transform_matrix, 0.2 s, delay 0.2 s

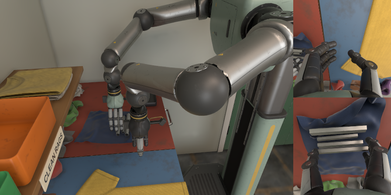R 571 -44 853, 0 2 -100, 5 100 2, 126, tips 0 -73 146, 23 67 149, 0 77 145, -23 66 149. L 471 210 906, 0 1 -100, 3 100 1, 30, tips 0 25 145, 23 -23 147, 0 -23 147, -23 -23 147. Base. Camera 477 799 1511, -5 -84 -54, -100 8 -3
right matrix: -0.999 0.046 -0.002 0.571 0.046 0.999 0.021 -0.044 0.003 0.021 -1.000 0.853; gripper: 0.126; thumb: 0.000 -0.073 0.146; index: 0.023 0.067 0.149; middle: 0.000 0.077 0.145; ring: -0.023 0.066 0.149
left matrix: -1.000 0.026 0.004 0.471 0.026 1.000 0.008 0.210 -0.004 0.008 -1.000 0.906; gripper: 0.030; thumb: 0.000 0.025 0.145; index: 0.023 -0.023 0.147; middle: 0.000 -0.023 0.147; ring: -0.023 -0.023 0.147
base: 0.000 0.000 0.000

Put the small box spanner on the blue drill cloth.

right matrix: -0.999 0.046 0.003 0.586 0.046 0.999 0.023 -0.044 -0.002 0.023 -1.000 0.824; gripper: 0.117; thumb: 0.000 -0.065 0.148; index: 0.023 0.066 0.149; middle: 0.000 0.062 0.150; ring: -0.023 0.065 0.149
left middle: 0.000 -0.023 0.146
